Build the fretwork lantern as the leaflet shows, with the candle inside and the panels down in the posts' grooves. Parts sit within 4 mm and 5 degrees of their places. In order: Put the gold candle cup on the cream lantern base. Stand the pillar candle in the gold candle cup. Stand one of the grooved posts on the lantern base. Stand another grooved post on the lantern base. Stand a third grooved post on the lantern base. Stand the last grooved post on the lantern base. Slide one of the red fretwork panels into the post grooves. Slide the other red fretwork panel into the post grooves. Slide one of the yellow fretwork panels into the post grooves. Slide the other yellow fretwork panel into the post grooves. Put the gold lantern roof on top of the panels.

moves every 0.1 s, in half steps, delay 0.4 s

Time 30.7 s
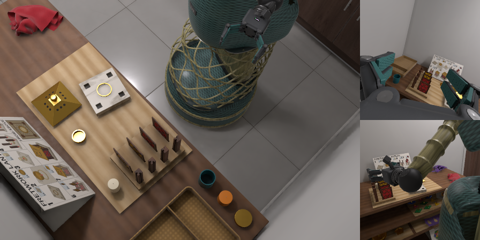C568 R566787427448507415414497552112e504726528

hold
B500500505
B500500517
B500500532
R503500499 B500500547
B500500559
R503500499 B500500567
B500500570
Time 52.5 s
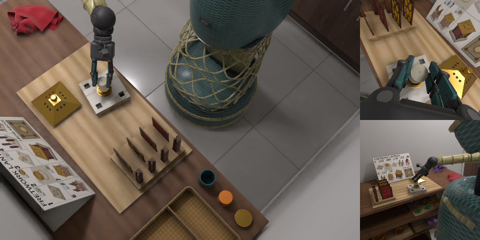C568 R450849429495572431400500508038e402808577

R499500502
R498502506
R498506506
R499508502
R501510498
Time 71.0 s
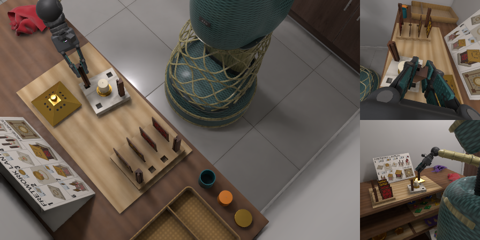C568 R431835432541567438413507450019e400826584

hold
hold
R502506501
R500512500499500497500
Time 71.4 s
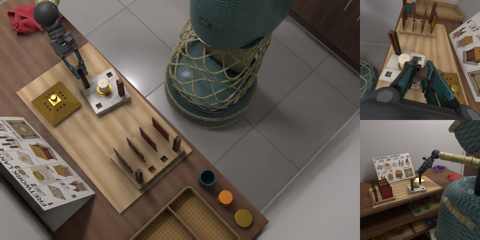C568 R430841433544567440416508447019e400828585

R500512500
R498506499
R497502501
R497502501501500503500
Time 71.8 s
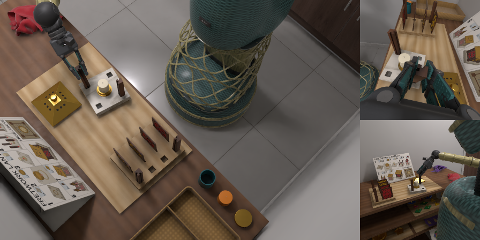C568 R430842433544567440416508447019e400828585

R506506500501500509500
R514512496503502516500
R516516497505502517500
R511518498504500512500
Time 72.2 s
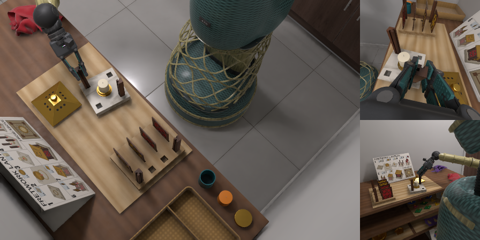C568 R429844434545566440416508447019e400830585

R507518498
R503514499
hold
hold
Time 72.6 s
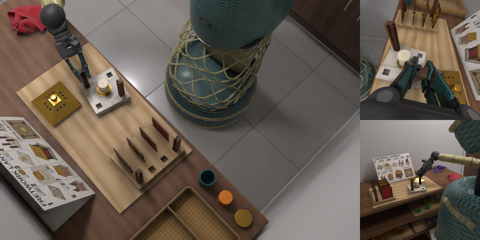C568 R432847433537572441415501447019e400828584

R502502501500500500523
R503502499
hold
hold
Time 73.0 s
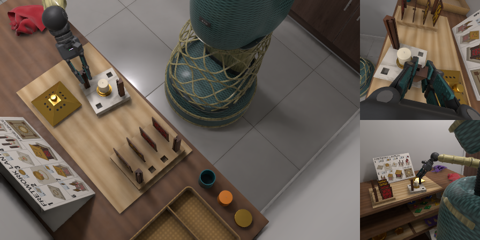C568 R432849433537572441415500447019e400828584

R500500500
hold
hold
hold
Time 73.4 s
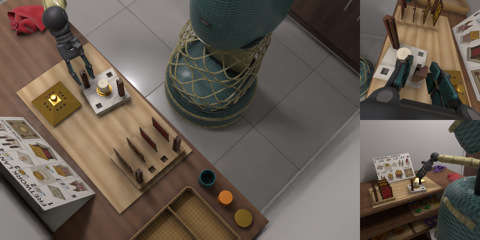C568 R432849433537572441415500447042e400828584

R499478504
R497454509
R499426510e501480496
R508412503500498500500e500476487
R537422479500496500500e499470461
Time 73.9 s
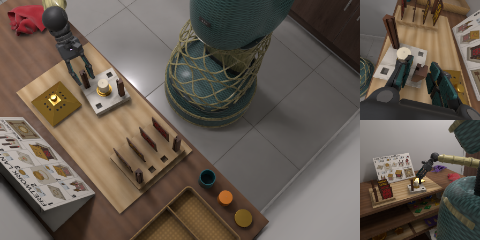C568 R432849433537572441415501447042e400828584

R567446456501496503500e498468440
R587468440501494503500e498474421
R590482437500494500500
R590492437500494500500
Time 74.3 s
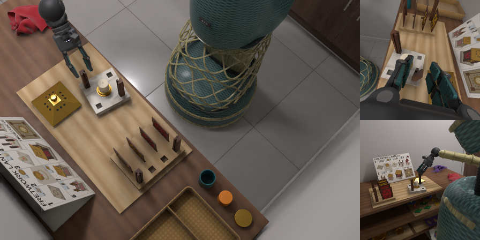C568 R432835435537572441415501447042e401824584

R588498436500496500500
R591500435500496500500
R591504435500494500500
R591506435498492499500e517488410
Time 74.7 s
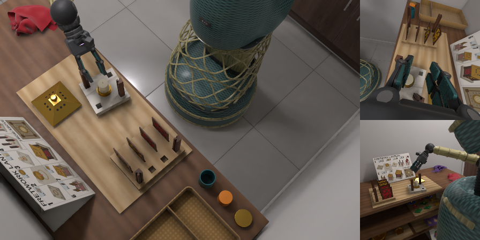C568 R448827423539573444417500444042e400818568

R590508437498494499500e519496411
R588508436500496500500
R588508436500494500500
R588510438499494502500
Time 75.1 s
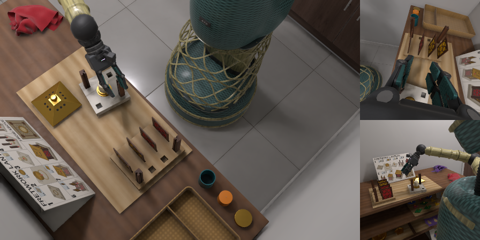C568 R468827409541573446420500440042e403813549

R588510438497496501500
R588508436498496499500
R588508436500496500500
R580508441500496500500e543494420
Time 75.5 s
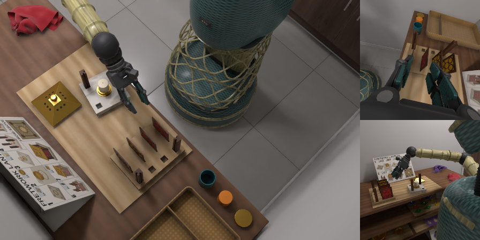C568 R487829395544573448423501437042e408811530

R571506449498496499500e540502429
R552506461
R535504474
R519500488500500500500
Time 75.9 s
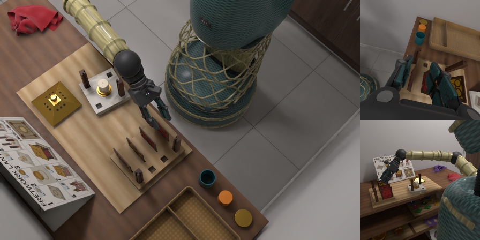C568 R506831382545574450425500434042e416807511

hold
hold
hold
R500500500
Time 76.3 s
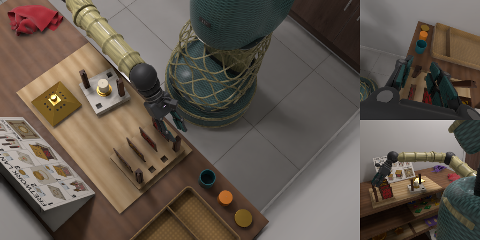C568 R518832373546573450426500432042e423807499

R498500499
hold
R497500501
hold
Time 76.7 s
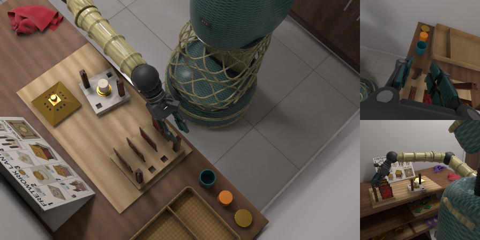C568 R518832372546573450427500432042e424807498

hold
hold
R506520496
R510542491499500502500
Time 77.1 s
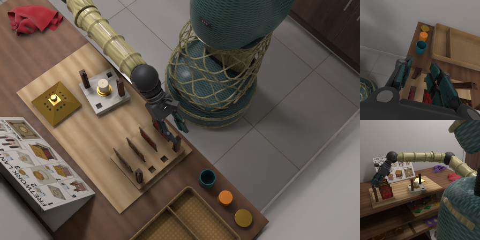C568 R518832372546573450427500432042e424807498

R510560489
R510564489
R507556492
R506540494
R503520497
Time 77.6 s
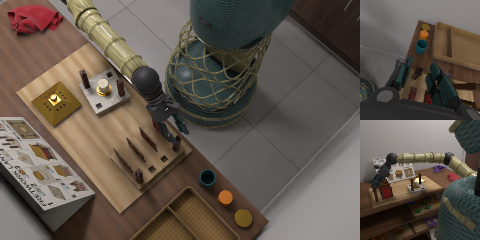C568 R519837372546574450427500432042e424809497

R502508501
hold
R502500501500500500467
hold
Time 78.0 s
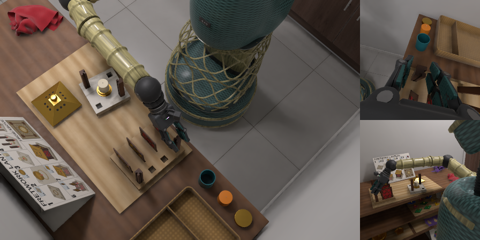C568 R520848370546574450427500432042e424814495

hold
hold
hold
hold
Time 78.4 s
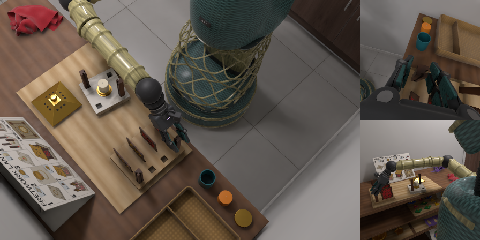C568 R521849370546574450426500432036e424814495

hold
R500480500
R500458500
R500438500500510500500
R500426500500520500500
R497414501501528498500e511430512
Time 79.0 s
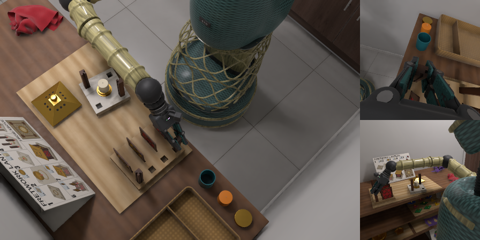C568 R521849370546574450427500432019e424814495

R493410502499534497500e513424517
R480418510499536497500e508422531
R465428521498538499500e502426543
R446450532498538499500
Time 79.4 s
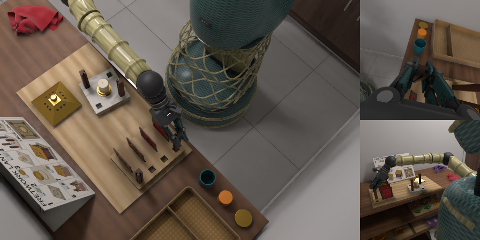C568 R521837369542574447422500438019e426805496

R437472535499536497500
R434492538501536498500
R433504540501538498500
R435510539498538499500
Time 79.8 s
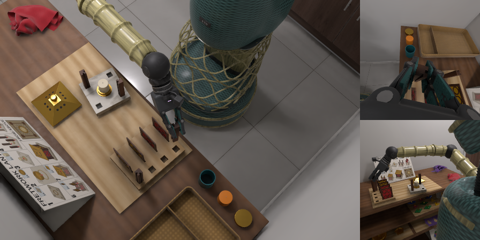C568 R516820372528572437408501460019e427790502

R434512538498538499500
R434512538500538500500e487488542
R434514538500538500500
R435514539500538500500
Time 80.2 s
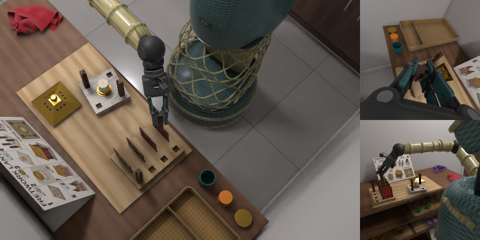C568 R502817380512572431401503486019e424781515

R435512539498538499500
R435514539498538499500
R435514539500538500500
R435514541500538500500
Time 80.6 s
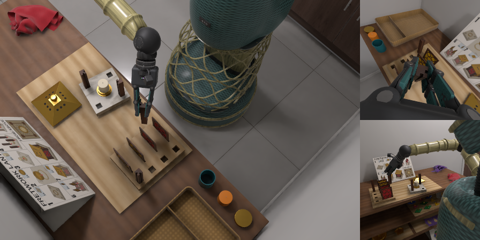C568 R488820388493571429401504514019e421779525

R434514542500538500500e491500525
R430518541497538501500
R428522540497538501500
R430528543500538500500
